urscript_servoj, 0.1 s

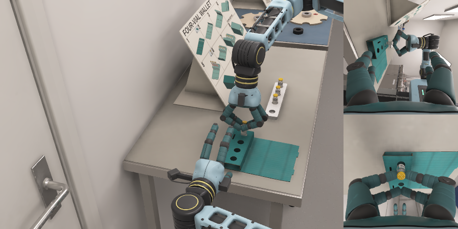R joints 97 59 -110 119 90 -63 -105, 426 -167 48, 7 23 -97, -96 29 0, 9, tips 19 -12 109, 19 14 109, -19 7 108, -19 -6 108. L joints 51 29 -61 68 143 -75 85, 481 -1 110, -29 -95 -8, -2 -8 100, 112, tips 19 66 131, 19 -66 131, -19 -67 131, -19 66 131. Torso joints 678. Base. Camera 471 761 765, 13 -81 -57, -99 -10 -8
servoj([1.6995, 1.0291, -1.9210, 2.0745, 1.5747, -1.0936, -1.8324]) # right
rq_move(234) # right
set_thumb([0.019, -0.012, 0.109]) # right
set_index([0.019, 0.014, 0.109]) # right
set_middle([-0.019, 0.007, 0.108]) # right
set_ring([-0.019, -0.006, 0.108]) # right
servoj([0.8896, 0.5100, -1.0664, 1.1839, 2.4977, -1.3016, 1.4787]) # left
rq_move(0) # left
set_thumb([0.019, 0.066, 0.131]) # left
set_index([0.019, -0.066, 0.131]) # left
set_middle([-0.019, -0.067, 0.131]) # left
set_ring([-0.019, 0.066, 0.131]) # left
set_torso([0.678])
set_base([0.000, 0.000, 0.0000])

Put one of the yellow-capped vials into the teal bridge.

servoj([1.6883, 1.0366, -1.9278, 2.0743, 1.5630, -1.0835, -1.8382]) # right
rq_move(255) # right
set_thumb([0.019, -0.010, 0.108]) # right
set_index([0.019, 0.010, 0.107]) # right
set_middle([-0.019, 0.005, 0.107]) # right
set_ring([-0.019, -0.005, 0.108]) # right
set_middle([-0.019, -0.066, 0.131]) # left
